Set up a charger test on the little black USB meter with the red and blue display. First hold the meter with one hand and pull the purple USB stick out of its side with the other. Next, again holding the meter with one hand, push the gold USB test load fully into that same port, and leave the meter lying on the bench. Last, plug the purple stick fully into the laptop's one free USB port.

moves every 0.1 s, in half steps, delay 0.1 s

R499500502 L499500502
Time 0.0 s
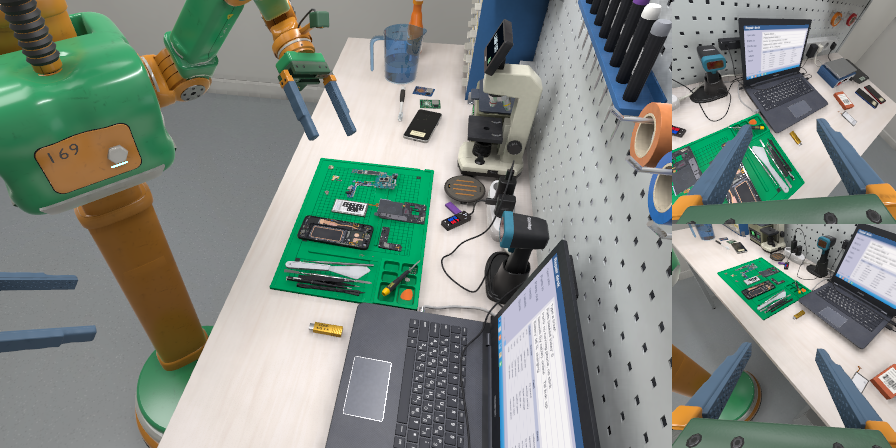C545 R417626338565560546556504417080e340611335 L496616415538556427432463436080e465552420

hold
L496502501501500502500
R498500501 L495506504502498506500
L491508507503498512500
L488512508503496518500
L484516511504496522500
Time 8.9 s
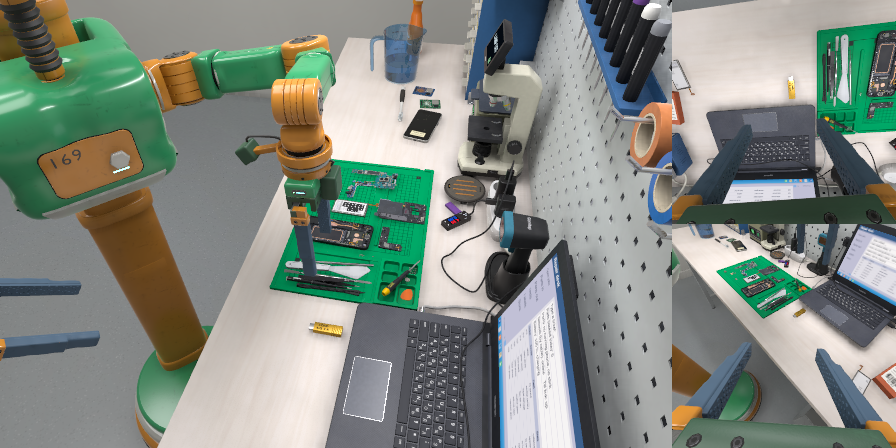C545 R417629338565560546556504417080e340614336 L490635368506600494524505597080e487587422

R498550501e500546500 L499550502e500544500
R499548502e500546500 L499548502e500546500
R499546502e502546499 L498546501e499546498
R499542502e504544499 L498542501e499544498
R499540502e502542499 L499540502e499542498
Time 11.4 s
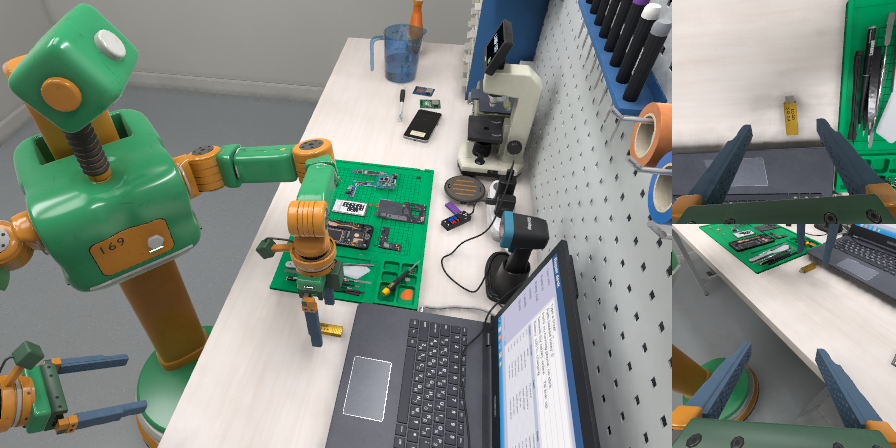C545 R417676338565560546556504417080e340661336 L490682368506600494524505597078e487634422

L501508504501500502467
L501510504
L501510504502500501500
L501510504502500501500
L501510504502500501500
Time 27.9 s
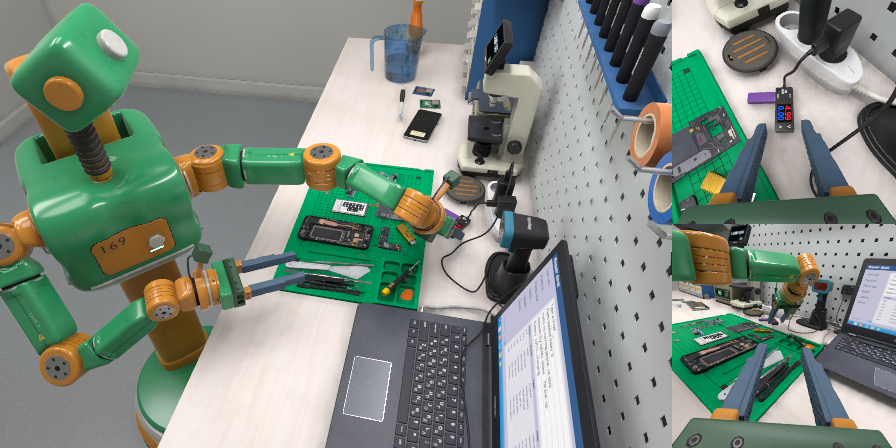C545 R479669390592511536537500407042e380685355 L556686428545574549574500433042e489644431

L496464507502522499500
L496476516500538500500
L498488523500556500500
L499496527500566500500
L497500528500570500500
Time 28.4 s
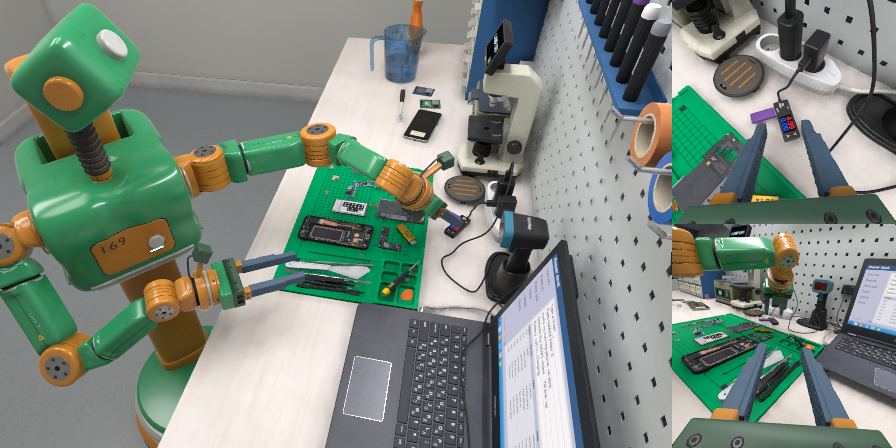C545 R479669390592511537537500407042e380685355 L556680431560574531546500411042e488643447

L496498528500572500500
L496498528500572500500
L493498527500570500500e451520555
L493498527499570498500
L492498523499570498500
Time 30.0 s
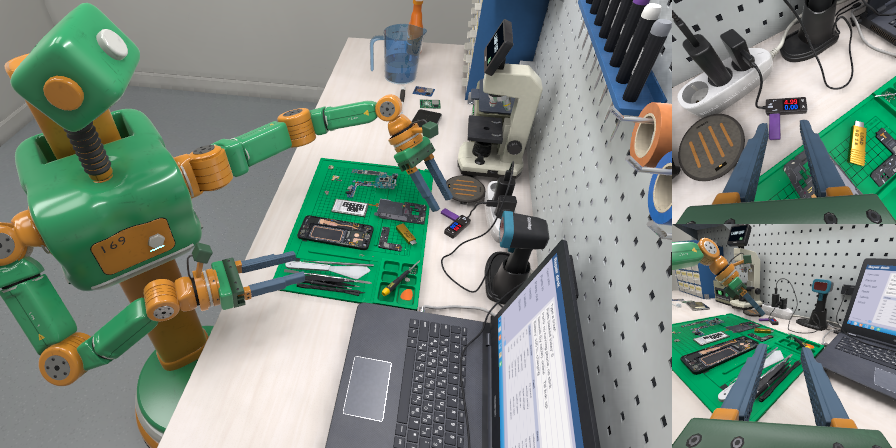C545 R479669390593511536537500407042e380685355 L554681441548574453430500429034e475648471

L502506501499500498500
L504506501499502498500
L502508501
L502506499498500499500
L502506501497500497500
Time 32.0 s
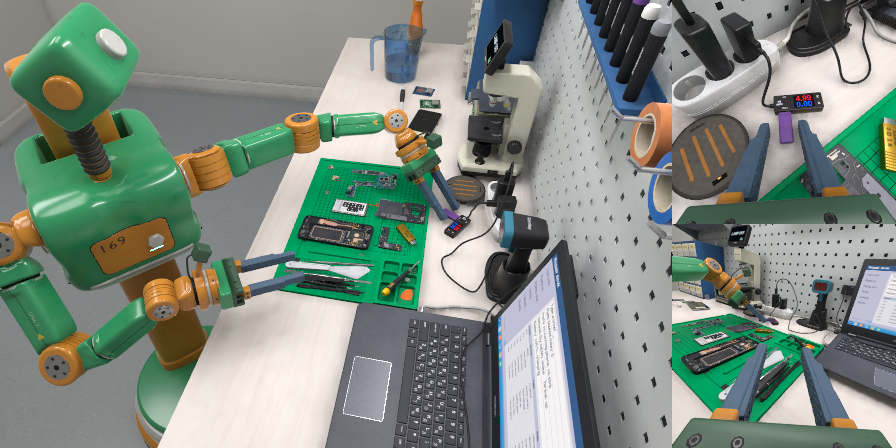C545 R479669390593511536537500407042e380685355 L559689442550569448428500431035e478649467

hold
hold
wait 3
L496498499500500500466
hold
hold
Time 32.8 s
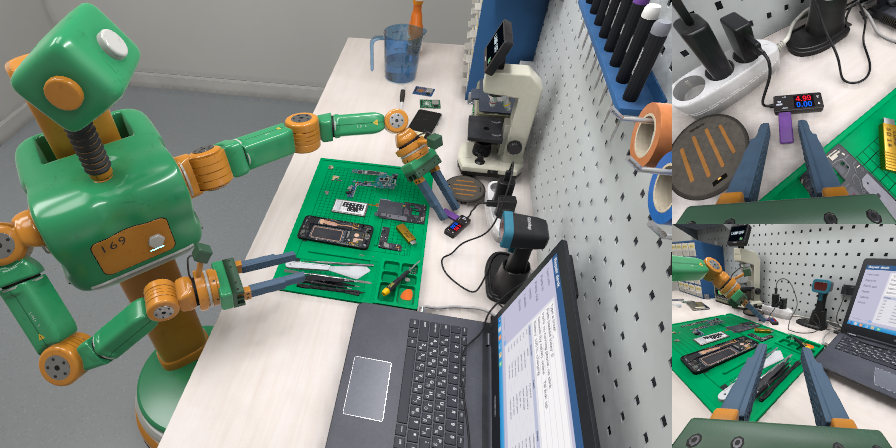C545 R479669390593511536537500407042e380685355 L559689442549570448428500431028e478649467

hold
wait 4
L494496500
hold
hold
hold
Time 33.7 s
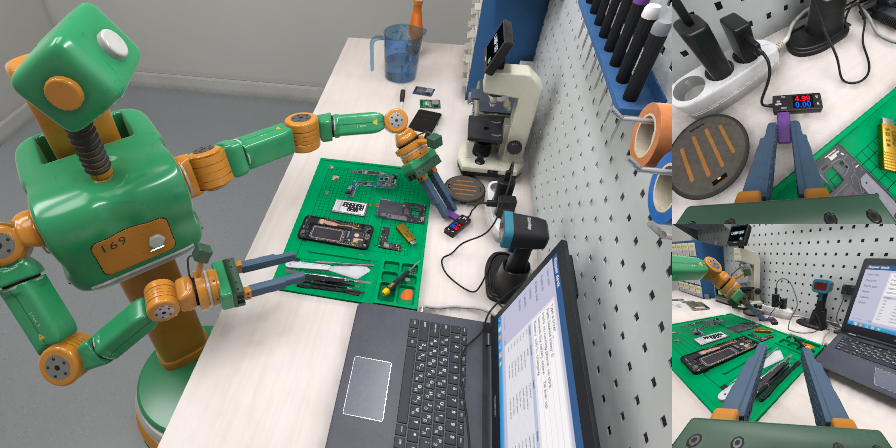C545 R479669390592511536537500407042e380685355 L559689442549570448428500431016e478649467

R498500501500500500504 L492490494499502498500
L488480489499504498500
R496498501 L484466480499508496500
R496498499 L480456472499510496500
L480450472499510496500
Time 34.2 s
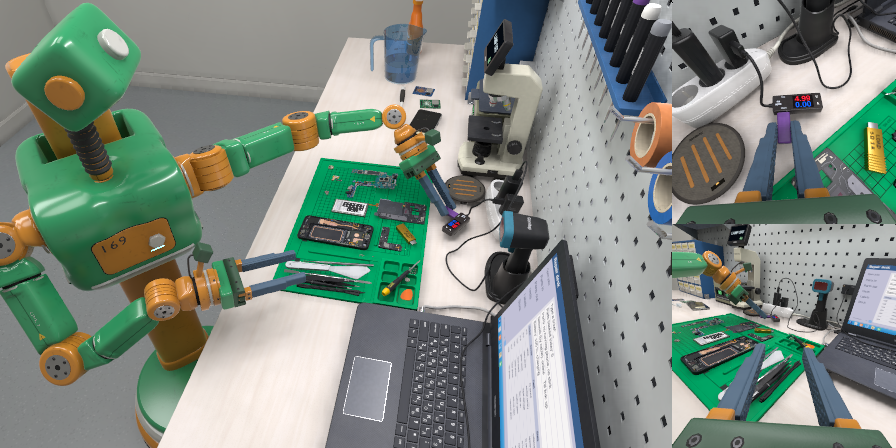C545 R479669390592511536537500407046e380685355 L557684439548569446425501434016e477648469

L482448474499510496500
L483448478498510499500
L486450479498508501500
Re502488485 L490468486
Re500476471 L494488493499502498500
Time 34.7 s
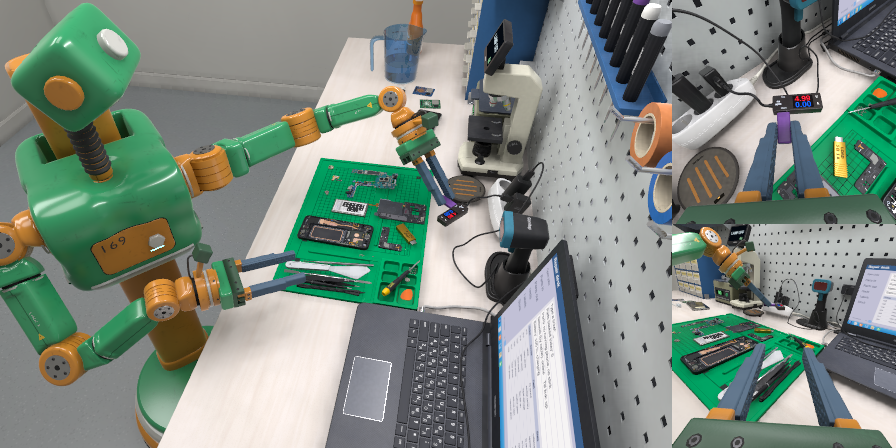C545 R479669390592511537537500407046e380685355 L553671433545569443420502440016e477646468

Re501470468 L498498499
R501500502e504476478 L495486495
R507502504e513486494 L490466488500504500500
R519502507 L484454480500508500500
R530502512 L478454473498508499500
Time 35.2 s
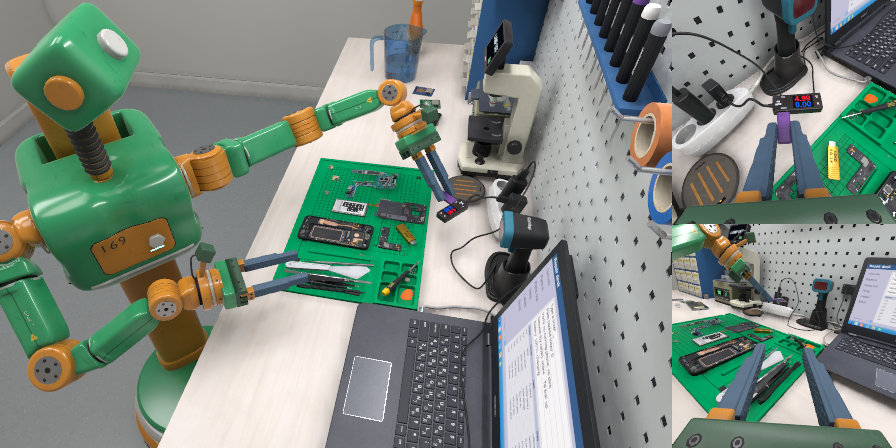C545 R481669390593511536537500407046e381680349 L552666431543569442419502441016e478645467

R537504514 L469462469498508499500
R539502514 L460474468498510499500
R539502514 L451484468498512499500
R542504515e523490514 L448490469498512501500e487514514
R542504515e538480523 L444496472498514501500e485516515
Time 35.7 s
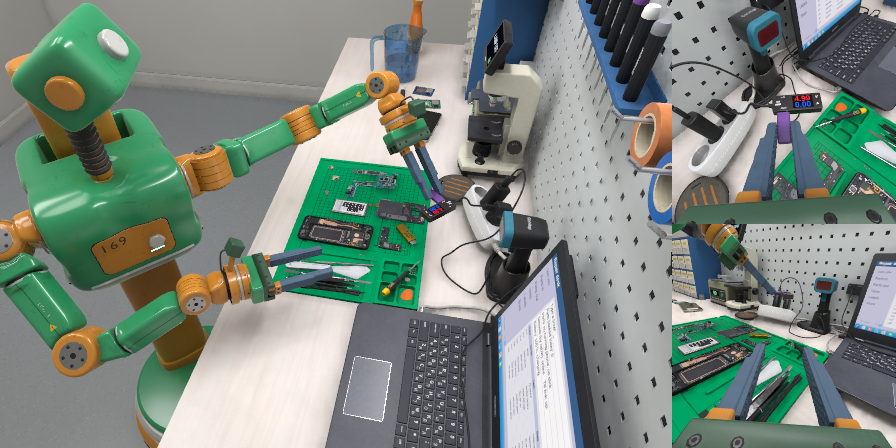C545 R493670394592511537537500407046e390677354 L542659423540569439415502448016e477645469

R541502513e536474525 L443498476498514501500e482516518
R537504514e534472526 L442502479498512501500
R535504513e532474524 L442506479500510500500
R528502511e529474521 L444510478500510500500
R519500507e521476515 L446514480498510501500
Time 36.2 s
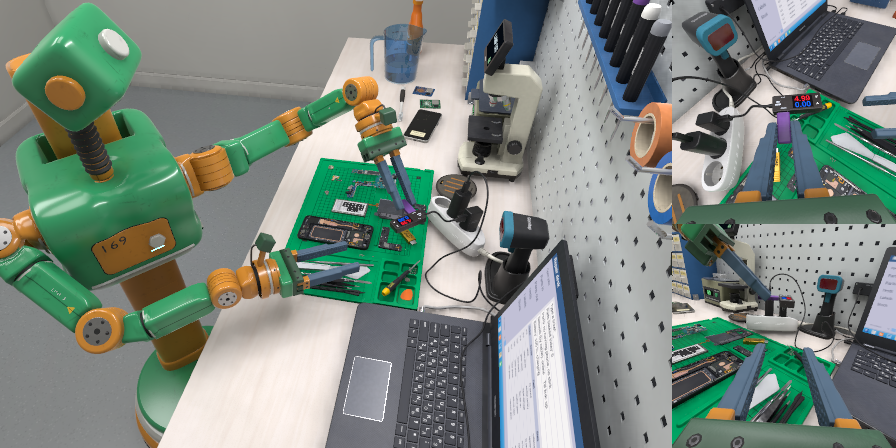C545 R504672398592511537537500407046e399670359 L528661417534569436411503455016e471649474

R512498505 L454516484498508501500
R507500504 L466514489498506501500
R503500503 L480510495
hold
L496498499500502500500
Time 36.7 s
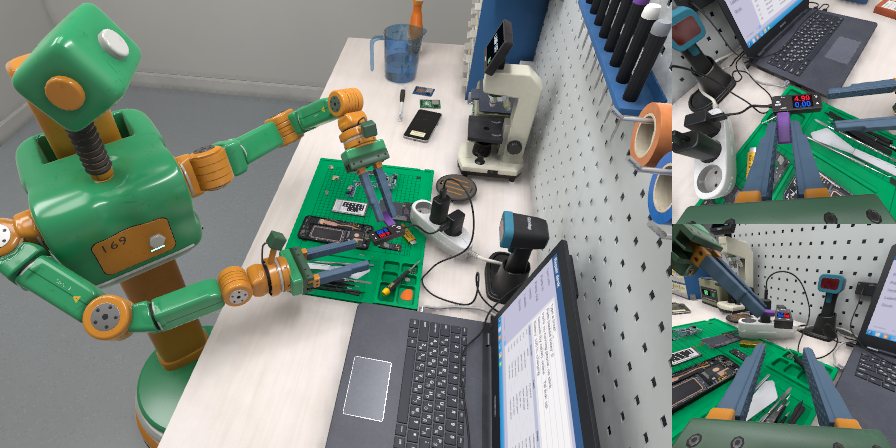C545 R508672399592511537537500407046e403666362 L520665414531568434409502460016e466653478

hold
hold
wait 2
R492498502
hold
hold
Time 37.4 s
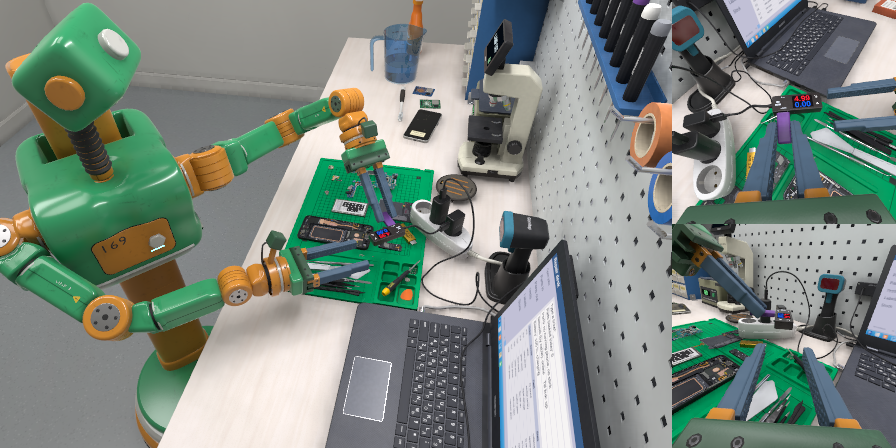C545 R507672399592511537537500407046e403666362 L520665414530569434408502460016e467652477

hold
L490494501
R497498503 L484492500499502498500
R499498502 L477488500499504498500
Re505490503 L473486499500506500500
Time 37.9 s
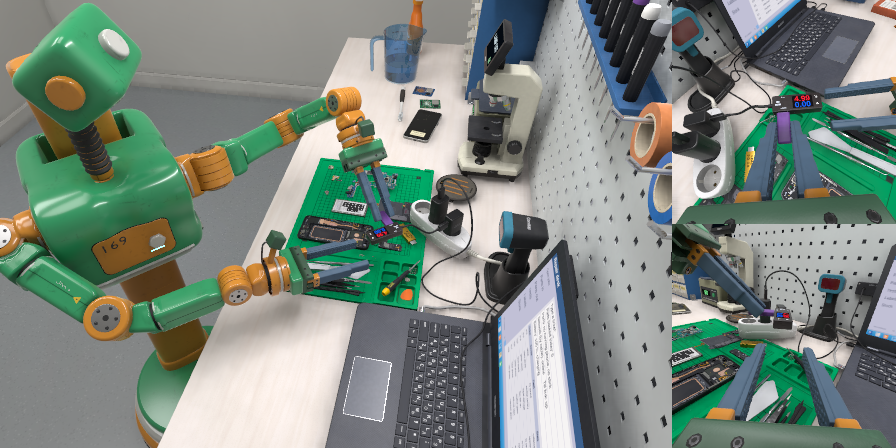C545 R508672399592511537537500407046e403666362 L518664414530569434408503460016e466653478

L472490496
L475496493498504501500
L482506488
L487514485
L490518486
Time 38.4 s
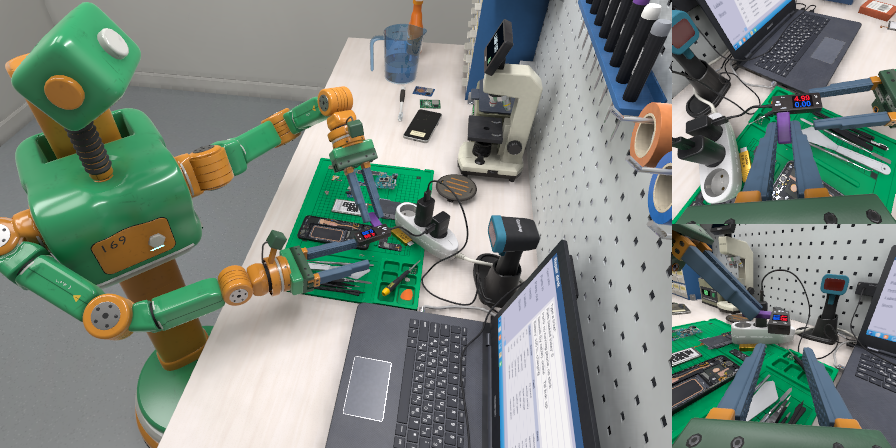C545 R508672399592511537537500407046e403665362 L513664412528569433407502463016e465653479

L491518490
R497498503 L492518494
L491520496
L493516498
L496510499
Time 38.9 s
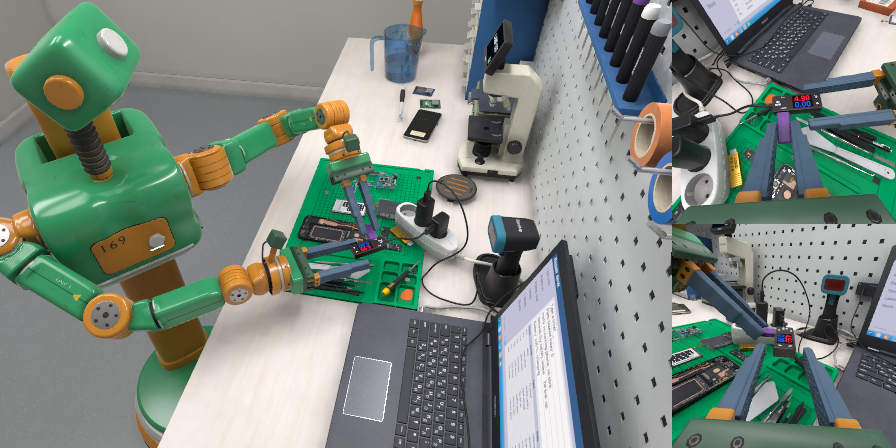C545 R508672399592511537537500407046e403665362 L511669410528568432407502463016e462654480

hold
L496500501
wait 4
L498500501
L500500500
hold
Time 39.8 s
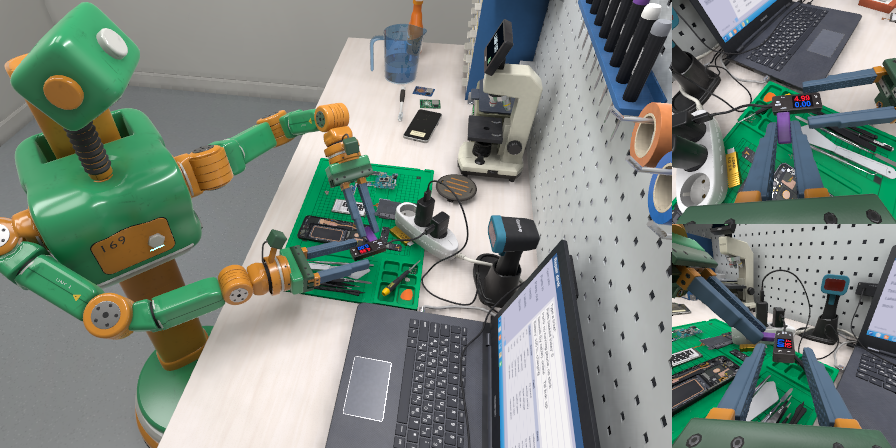C545 R508672399592511537537500407046e403665362 L511671410528568433407502463016e462655480

hold
hold
R496498501502500499460
R496498501502500499460
R496500499500500500460
R496500501500500500475
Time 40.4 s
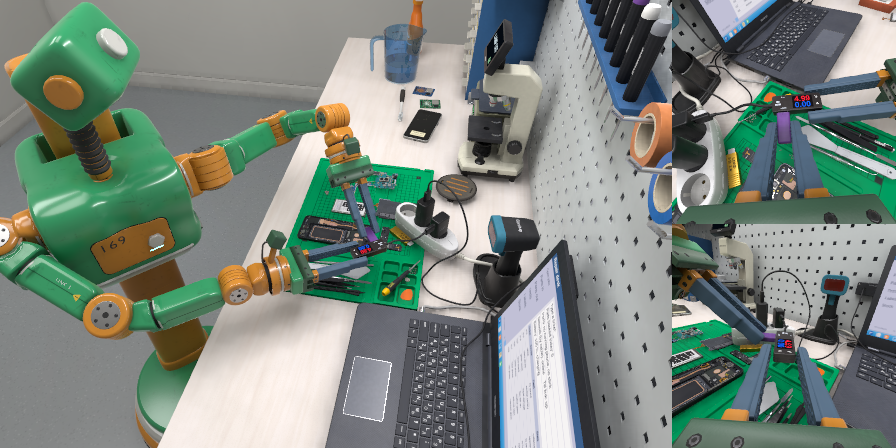C545 R508672399592510537537500407025e403665362 L512671410528568432407502464016e462655480

hold
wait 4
L497498503e501508498
L495498505
L493498510
L492498515
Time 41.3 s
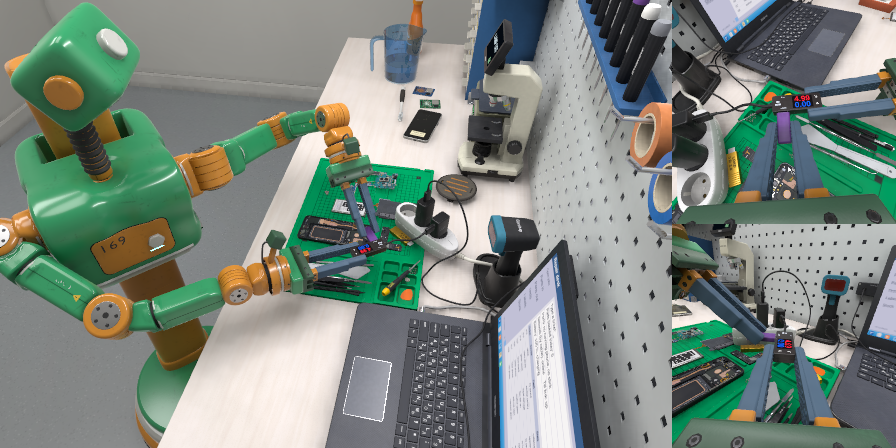C545 R508672400592510537537501407024e403665362 L511671410528568433407502463016e462656480

R498500494 L491498519
R499500490500504500500 L489498522
L490500524
L489500526
L490500517
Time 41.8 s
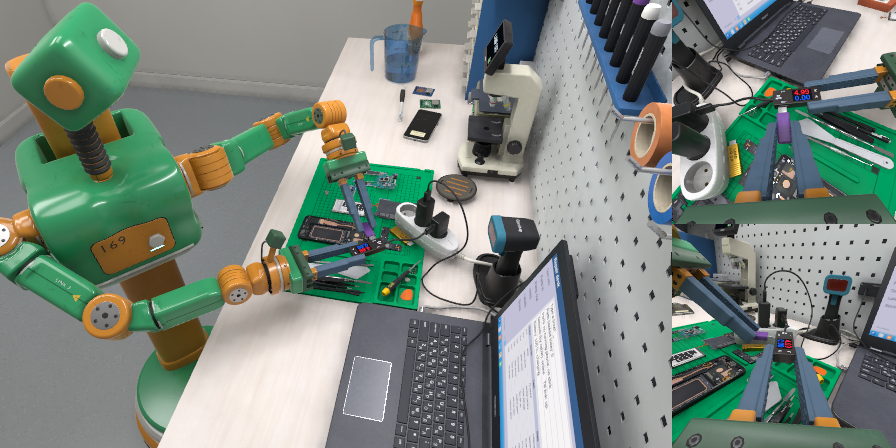C545 R507672400592510537537500407024e403666362 L510671414528568432407502463016e459657481

L492500515
L493500510
L496498507
L497498503
hold
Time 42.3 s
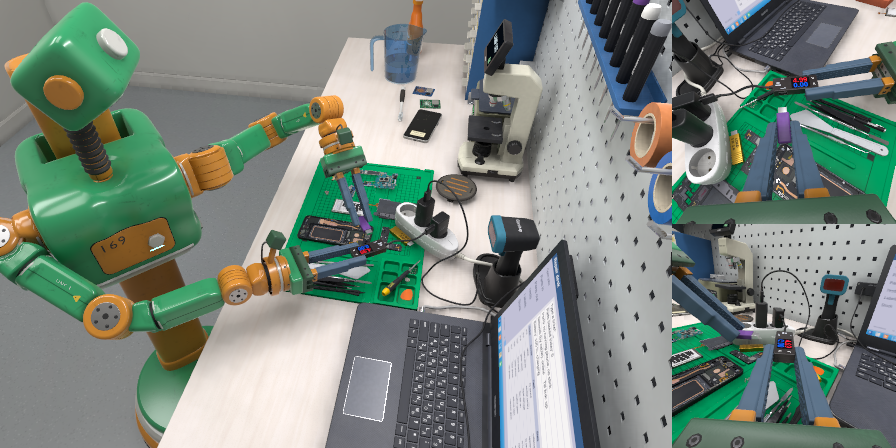C545 R508672399593510537537500407024e403666362 L509671418528568433407502463016e456658482

hold
L504506507502498499500
L515516517
L525526528501496502500
L533532536502494501500
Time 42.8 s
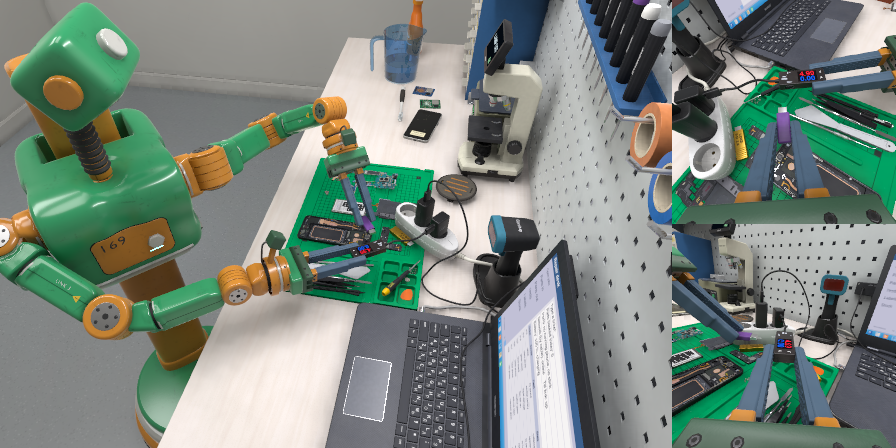C545 R507672399593510537537500407024e403666362 L511673420528569433407502463016e456658482

L538534537504492501500
L536528531504492501500e509504495
L534518526e516504491
L533510520502496499500
L527506515
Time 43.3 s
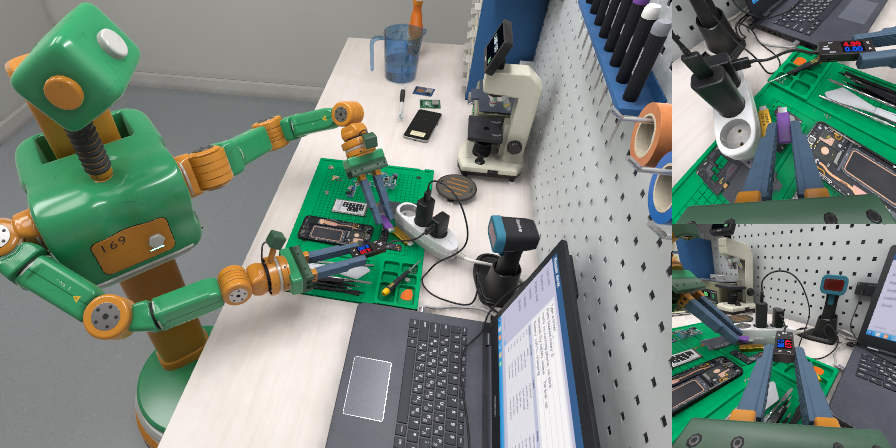C545 R508672399593510537537500407024e403666362 L522680428530570436409500458016e458659481

L520502513499500498500
L518498512499502498500
L518500512
R498500501 L520500511501502498500
L519498509501502498500
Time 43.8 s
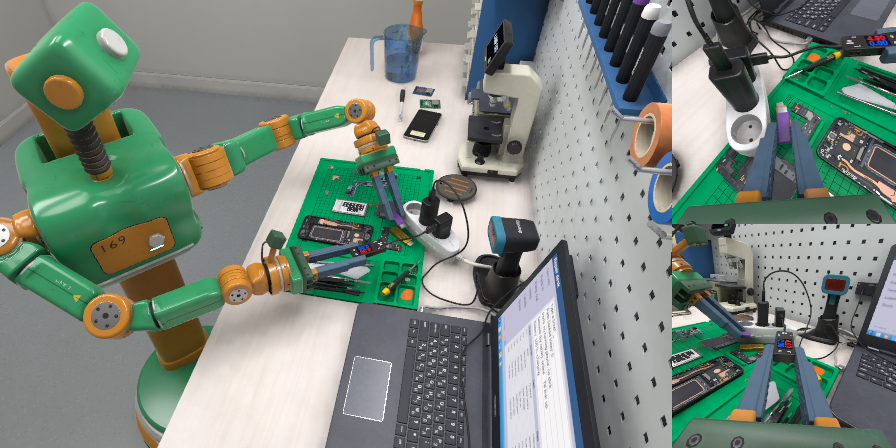C545 R508672400592511537537500407024e403666362 L528681432529570435409501459016e462657479

L517498508500502500500
L514498506500502500500
L508496506
L498494507501498498500
L484486511499492498500
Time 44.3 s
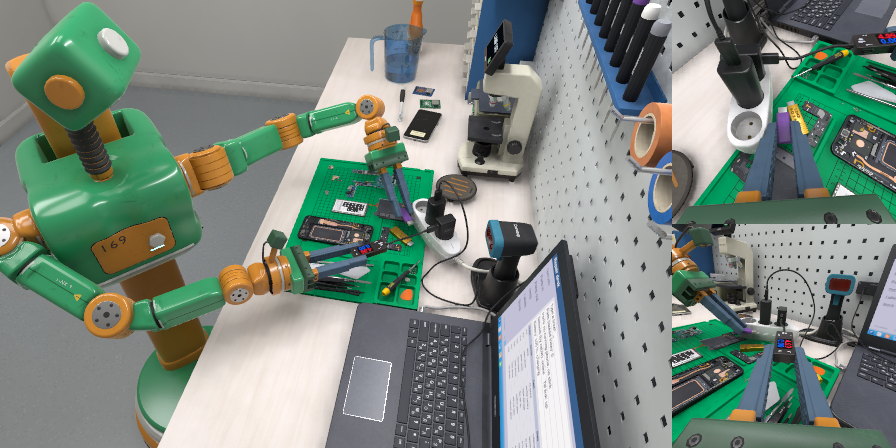C545 R508672400592511537537500407024e403666362 L532681434528571435408501462016e466655477

L474476520499488498500
L472472535500482500500
L475474551500476500500e467510516
L487484564498468501500
L504498572499464502500
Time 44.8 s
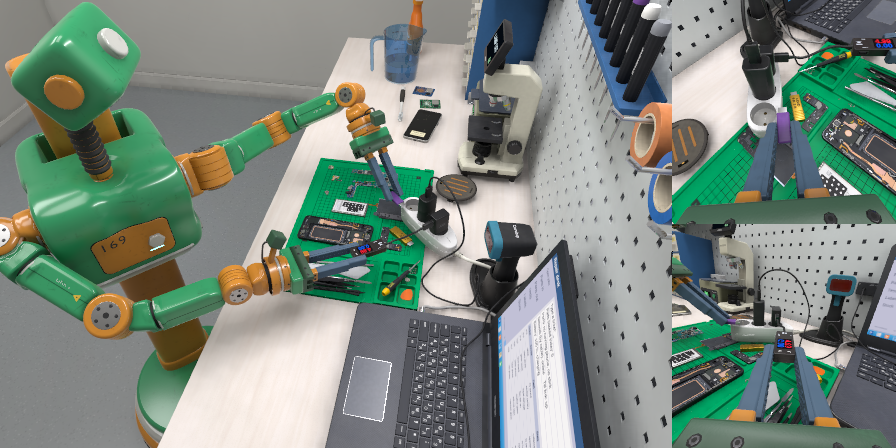C545 R508672400592510537537500407024e403666362 L527675443539570441416502446016e459656482

L525514574501460502500
L539528570502460499500
L542536559502466499500
L538540547502474499500
L530534531502484499500
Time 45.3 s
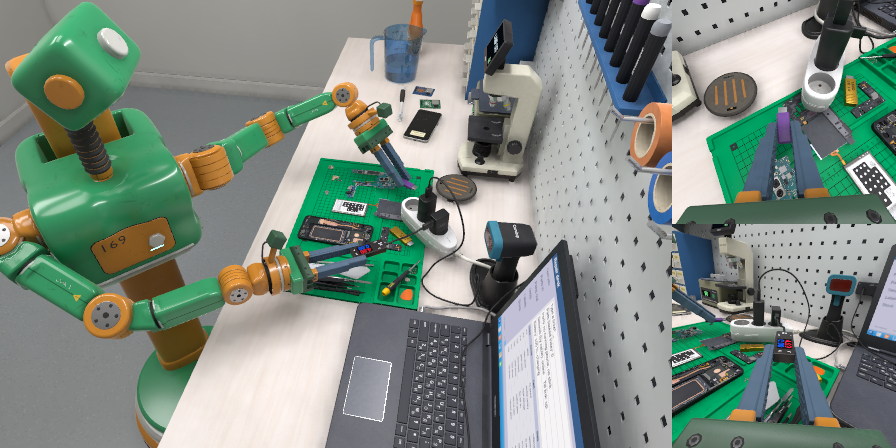C545 R508672400592511537537500407024e403666362 L536681461555570455437500422016e454657483

L518524518502490499500
L507512509
hold
hold
hold
L497502497
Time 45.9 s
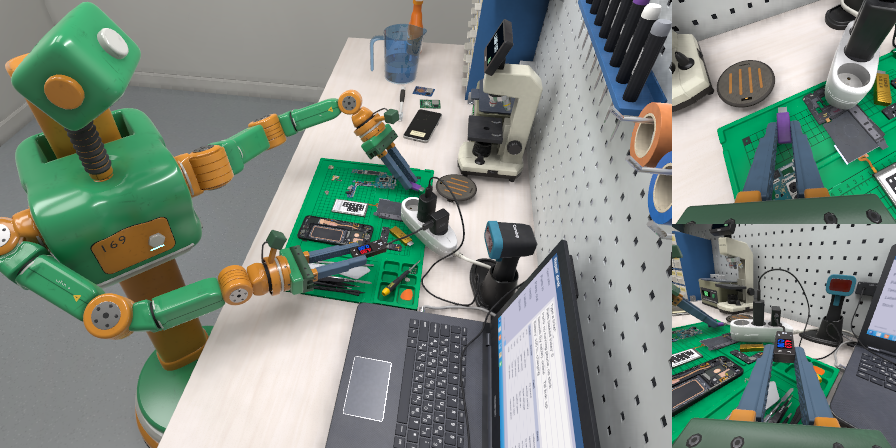C545 R508672400592510537537500407024e403666362 L540686464558571460442501419016e456658482

L497506497
L496508499498502501500
L496506499
L498506499
L498506501
